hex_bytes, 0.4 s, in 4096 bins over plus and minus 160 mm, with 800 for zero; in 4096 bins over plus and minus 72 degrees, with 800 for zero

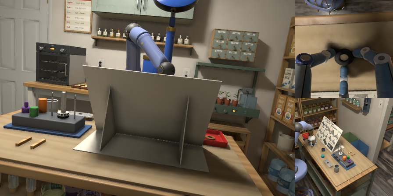R 86 290 887, 0 100 0, 75 0 -66, 42, tips 0 -28 146, 26 15 146, -25 14 146. Base. Camera 313, 2 18 98, 99 -11 0

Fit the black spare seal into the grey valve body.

8027FE7D1800800800D6680082E8057DB7F38038177EE801800800800
